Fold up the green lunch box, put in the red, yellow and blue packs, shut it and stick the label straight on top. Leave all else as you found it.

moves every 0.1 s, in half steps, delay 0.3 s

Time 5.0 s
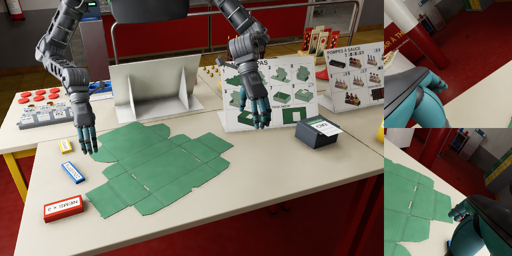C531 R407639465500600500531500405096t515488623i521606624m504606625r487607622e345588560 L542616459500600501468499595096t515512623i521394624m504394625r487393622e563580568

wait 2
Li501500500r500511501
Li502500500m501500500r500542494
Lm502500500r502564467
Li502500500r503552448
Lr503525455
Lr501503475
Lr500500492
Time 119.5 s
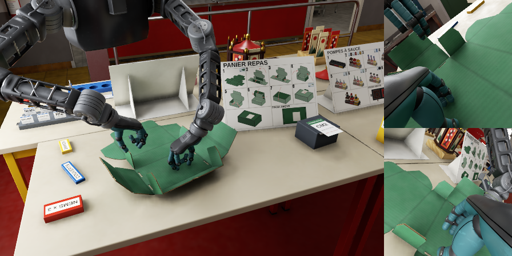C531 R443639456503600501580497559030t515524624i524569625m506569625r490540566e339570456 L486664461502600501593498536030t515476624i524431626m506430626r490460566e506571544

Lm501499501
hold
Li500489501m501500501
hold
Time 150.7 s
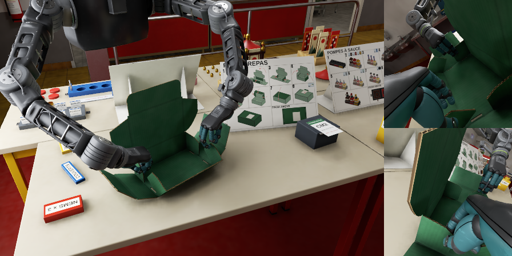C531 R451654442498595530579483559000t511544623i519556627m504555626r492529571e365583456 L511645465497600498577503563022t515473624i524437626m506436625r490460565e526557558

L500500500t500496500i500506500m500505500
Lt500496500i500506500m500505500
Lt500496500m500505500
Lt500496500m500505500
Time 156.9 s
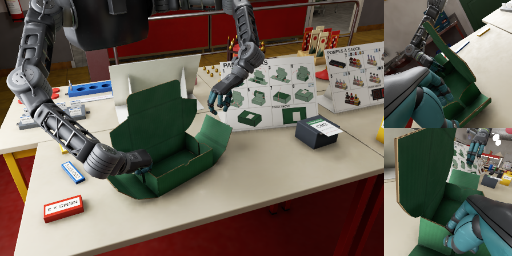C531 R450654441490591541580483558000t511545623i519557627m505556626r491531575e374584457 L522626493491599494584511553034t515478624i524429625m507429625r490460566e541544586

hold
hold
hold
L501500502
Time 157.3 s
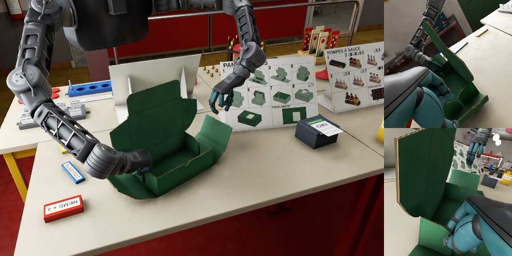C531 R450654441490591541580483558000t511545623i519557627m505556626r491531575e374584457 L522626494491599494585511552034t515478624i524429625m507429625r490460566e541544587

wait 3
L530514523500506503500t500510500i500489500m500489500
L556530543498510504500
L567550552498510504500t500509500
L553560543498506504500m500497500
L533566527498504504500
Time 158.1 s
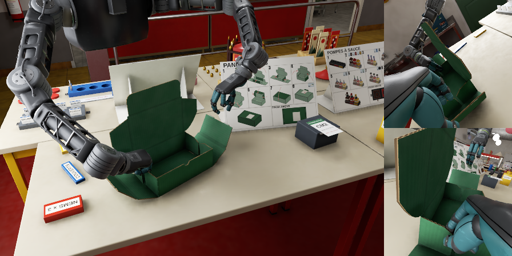C531 R450654441490591541580483558000t511545623i519557627m505556626r491531575e374584457 L526628496490599494586512550043t515482624i524424625m507424625r490460566e541545588

L515566513
L504564502498500504500
L496558498498500504500
L482540486498500507500
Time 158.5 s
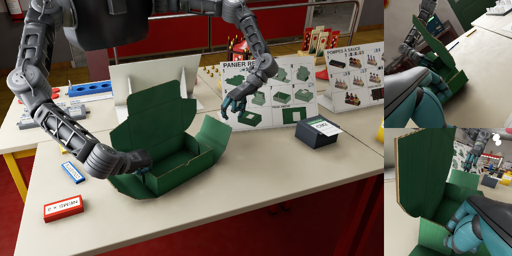C531 R450654441490591541580483558000t511545623i519557627m505556626r491531575e374584457 L535640504486599493587515546055t515488624i524418625m507418625r490460566e541553590

L465516471496500508500
L454494462494498509500
L451482462493494510500
L451474462491492514500e498498494
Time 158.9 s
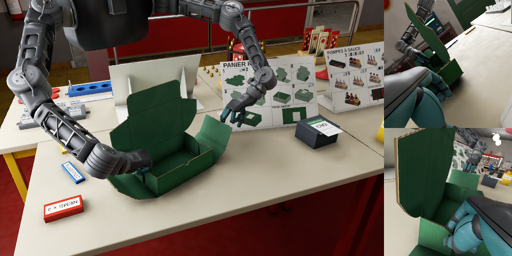C531 R450654441490591541580483558000t511545623i519557627m505556626r491531575e374584457 L533649502483598492587519546055t515488624i524418625m507418625r490460566e539561586

L448474462491490517500
L445480461489490516500
L445486461489488516500
L445494461488488517500
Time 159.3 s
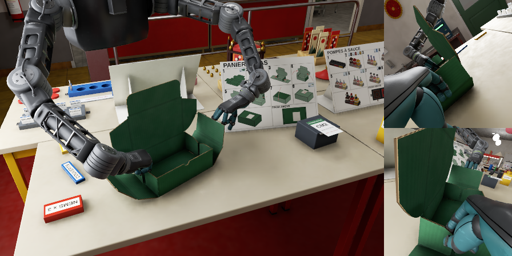C531 R450654441490591541580483558000t511545623i519557627m505556626r491531575e374584457 L523646494475596486583529548055t515488624i524418625m507418625r490460566e538563584

L447500463488488517500
L448506464489488516500m500499500
L452510466491488512500m500498501
L462514473493490508500
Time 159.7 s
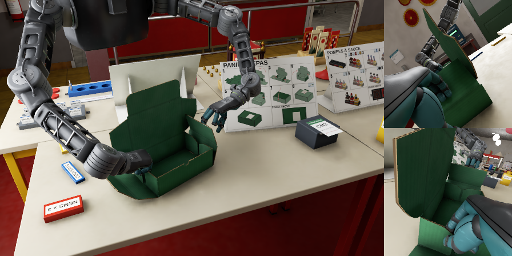C531 R450654441490591541580483558000t511545623i519557627m505556626r491531575e374584457 L512643485466591476575542552055t515488624i524418625m507419625r490460566e537566583

L473514481497492502500i500498500m500499500
L483512491
L492506496500498500500m500497501
hold
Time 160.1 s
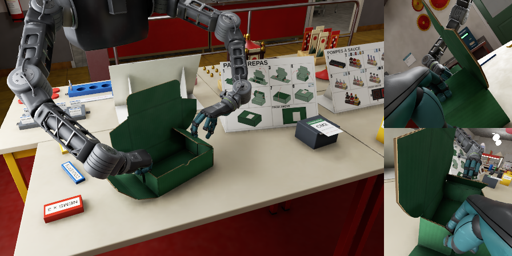C531 R450654441490591541580483558000t511545623i519557627m505556626r491531575e374584457 L503645479461587468567550555055t515489624i524418625m506419625r490460566e535572582

hold
Lm500497501
L494504499t500494500i500505500m500504500
L488508494m500505500
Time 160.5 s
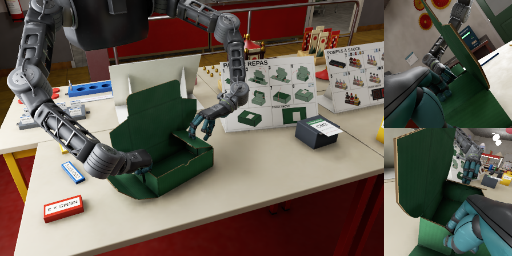C531 R450654441490591541580483558000t511545623i519557627m505556626r491531575e374584457 L502646478462586467566550555056t515489624i524417625m506418625r490460566e534573582

L484510492502500499500i500505500
L486512495503500498500t500496500i500505500m500504500
L490512497505500496500t500496500i500505500m500504501
L493514498505500494500
L492514496510500490500t500496500i500504500m500504501
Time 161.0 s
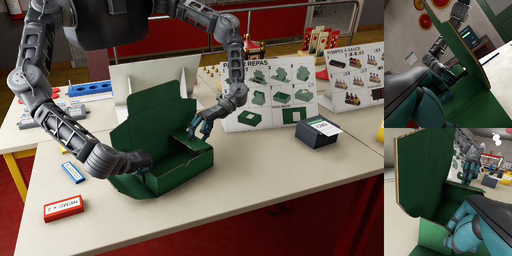C531 R450654441490591541580483558000t511545623i519557627m505556626r491531575e374584457 L500646476462586467566550556045t515483624i524422625m506424624r490460566e533574581

L492514496513500485500t500496500i500504500m500498500
L492514496517500482500i500504500
L496514498517500479500t500501500i500504500
L497514500517500479500t501494499i500502500m500505500r500500499
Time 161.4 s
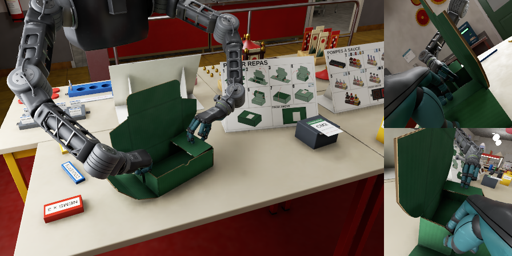C531 R450654441490591541580483558000t511545623i519557627m505556626r491531575e374584457 L499648476465589471568545558037t515480624i524427625m506428625r490460566e533572578

L498514501515500481500t501493499r500500498
L498512501517500482500i500501500
L500512503515500483500i500503499m500503499r500500498
L500512503513500485500t500496499i499504499m500503499
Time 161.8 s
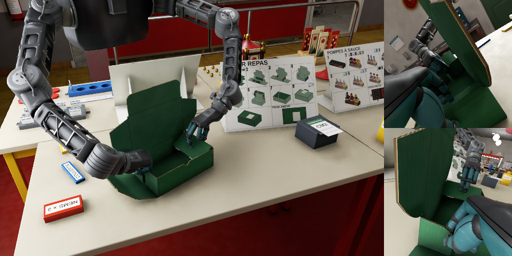C531 R450654441490591541580483558000t511545623i519557627m505556626r491531575e374584457 L498651475477596481573529562034t515478624i524431625m506426625r490460566e533565573

L502512506512500486500
L504510505509500488500
L505508506505500494500t500498500m500501500
L506506508t500498500
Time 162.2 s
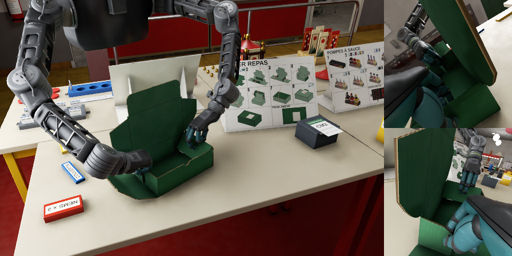C531 R450654441490591541580483558000t511545623i519557627m505556626r491531575e374584457 L499653476489599491575515564025t515473623i524433624m506432624r490460563e531558567

L506506508t500498500m500501500
L506504508498500501500t500498500i500502500m500502500
L505504506
Lr500500499
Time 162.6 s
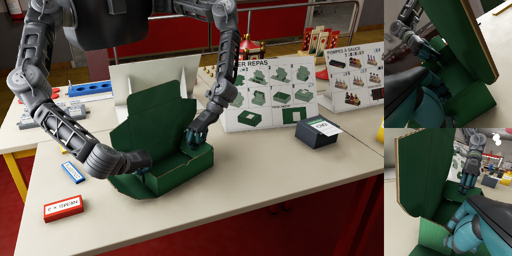C531 R450654441490591541580483558000t511545623i519557627m505556626r491531575e374584457 L500654477494600495576508565022t515470623i523433624m506433624r490460563e530555564

Lt500499500
Lt500498499m500503499
Lt500497499i500504499m500504499
Lt500495499i500506499m500506499
L504504505500500503500t500495499r500499499
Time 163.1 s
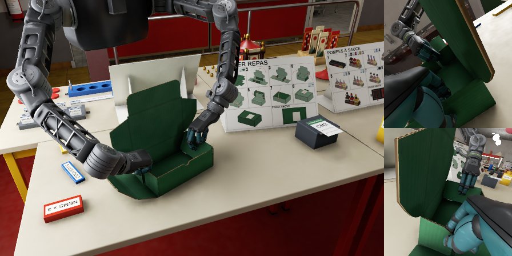C531 R450654441490591541580483558000t511545623i519557627m505556626r491531575e374584457 L500654477493600494576509565020t516468623i523432625m506432625r490460562e531556565

L504502505491500512500t500495499i499507499m500506498
L505500506481500522500t501493498i499507499m499507498r500499498
L506500508476500528500t501491498i499508499
L508500507475500529500t501489497m499508498r500500498
L506506505481500522500t501488496i499509497m500508497r500500498
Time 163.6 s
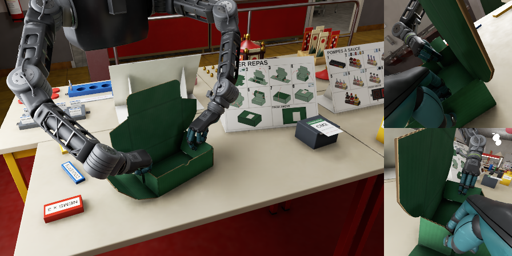C531 R450654441490591541580483558000t511545623i519557627m505556626r491531575e374584457 L500654477490599492576513564017t516466623i523434625m507434625r490459562e531558567

L505512504t502486496i499511497m500509497r500499498
L501514502500500500500t502486495m500511496r500499498
L497514500507500492500i499512497r500499498
L497516500509500488500t501488496
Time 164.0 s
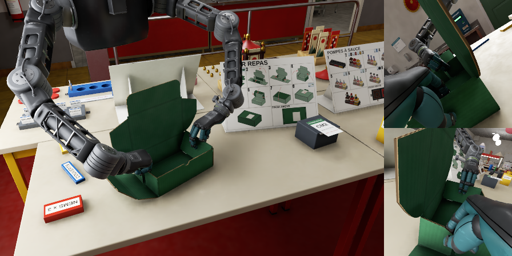C531 R450654441490591541580483558000t511545623i519557627m505556626r491531575e374584457 L500654477473594477571535561015t515465622i523435626m506435625r490458559e533571576

L497518500510500487500r500499498
L496522501512500489500
L494522499512500489500
L496524501508498491500
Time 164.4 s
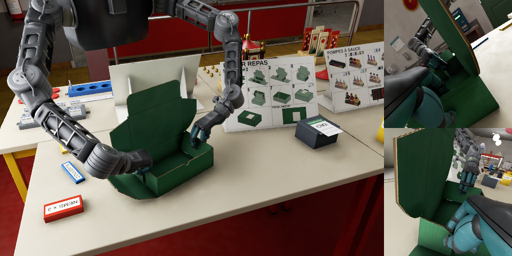C531 R450654441490591541580483558000t511545623i519557627m505556626r491531575e374584457 L501655477476595480573532561012t516463622i524435625m506435625r490457557e532569574

L496528501505498494500
L496530501
L496532501
L497534502502500499500
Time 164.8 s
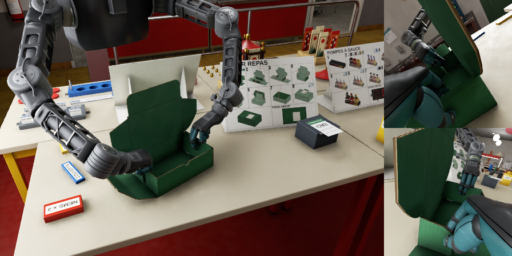C531 R450654441490591541580483558000t511545623i519557627m505556626r491531575e374584457 L501655477482597486574523563009t516462621i524438625m506438624r490456555e532565571

L497536502
L497536502
hold
hold
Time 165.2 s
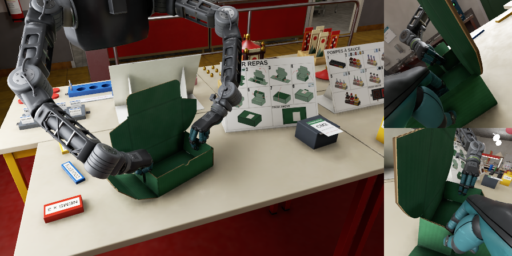C531 R451654441490591541580483558000t511545623i519557627m505556626r491531575e374584457 L501655477484598485575522563009t517463622i524439625m506439624r490456555e532564571

hold
L498538504t500490497i499505498m500504498
Lt499492498i499503499m500502499
Lt499494499i499502499
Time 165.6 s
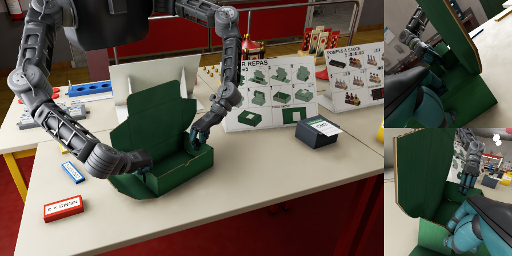C531 R451654441490591541580483558000t511545623i519557627m505556626r491531575e374584457 L501656477485598485575521562008t517463622i523440624m506440623r490456555e532564571

L498538504t499495499m500501500
Lt499496499i500501500
Lm500499501
Lt499495499
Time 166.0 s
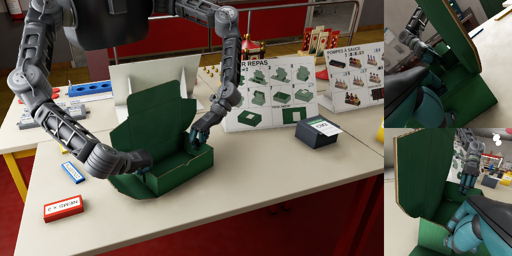C531 R450654441490591541580483558000t511545623i519557627m505556626r491531575e374584457 L501656476486598484575521562009t517464622i523441624m506441623r490456555e532564571

Lt499495499i500499500
hold
L497532510t499492498i500501499m500501499r500501502
L496518508512498499500t501480493i499508498m499507497r500501503
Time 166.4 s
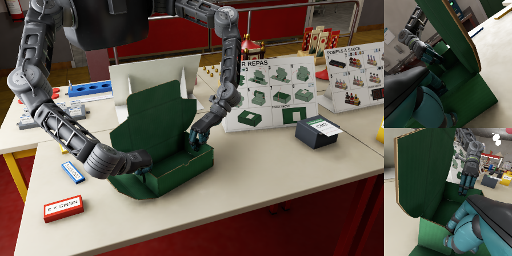C531 R450654441490591541580483558000t511545623i519557627m505556626r491531575e374584457 L501656476486598484575521562010t517467623i523441624m506441624r490456555e532565570

L496504508518498494500t503466484i498514494m499513493
L494494505520500490500t504464481i498516493m499515492r500501502
L491486502519500488500t504464480i497517492m499516492r500500501
L494486499513498490500i497518492m499516492
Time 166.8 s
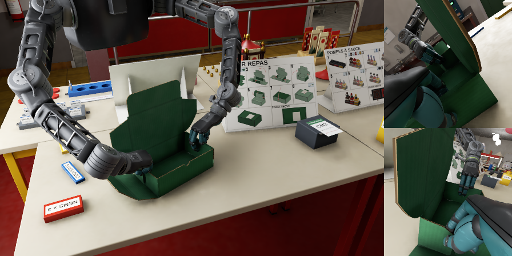C531 R451654440490591541580483558000t511545623i519557627m505556626r491531575e374584457 L501656476487598485575519563009t516465623i523441624m506441623r490457555e532563570

Lt505465480
Lm502516492
L501500502501500502500i500518492r500500499
hold
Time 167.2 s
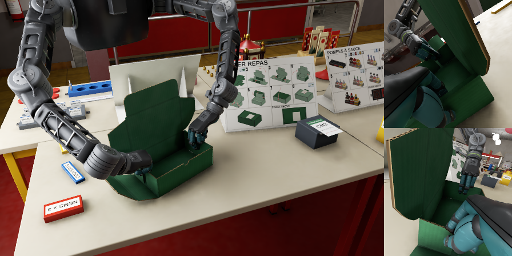C531 R450654440490591541580483557000t511545623i519556627m505556626r491531575e375584457 L500654476496600496576506564003t515462623i520444623m503444623r490457556e530555564

hold
hold
L499506506498500504500
L501512504493500510500t502468483i494515494m497512494
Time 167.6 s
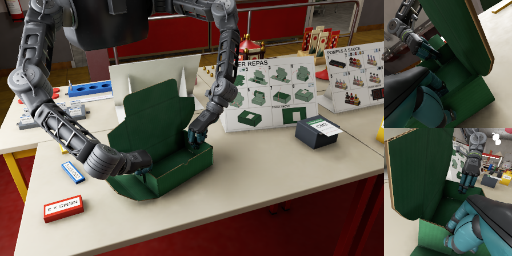C531 R450654440490591541580483557000t511545623i519556627m505556626r491531576e375584457 L500654476496600496576505565003t517462623i525444624m508444623r490457555e530554563

L502516506490500513500t501471485i495513494m497511495
R495514506 L502516506488500514500t501473487i496511495m498509496
L501514502488500511500t502475488i498511495m500509496
L502518503492500509500t502475489i498510496m501508496
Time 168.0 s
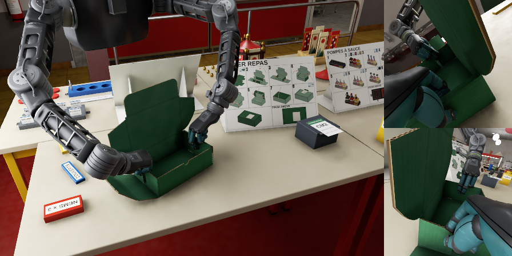C531 R450654441490591541580483557000t511545623i519557627m505556626r491531576e375584457 L500655476493600495576509565003t518463623i525445624m507445623r490457555e530557565

L501522502496498505500t502476490i498509497m500507497
L501524502t501477490r500501500
L501528502i499508497
L501532502
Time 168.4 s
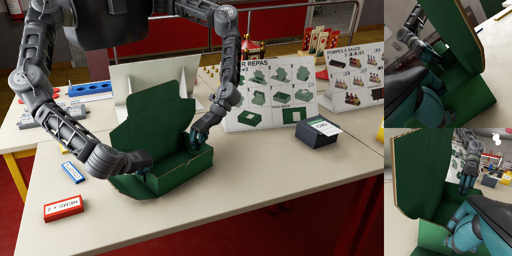C531 R451654441490591541580483557000t511545623i519557627m505556626r491531576e375584457 L500656477486598487575519563004t517463623i523445624m506445623r490456556e532563569

Lt501478491
L501532502502498503500
hold
hold
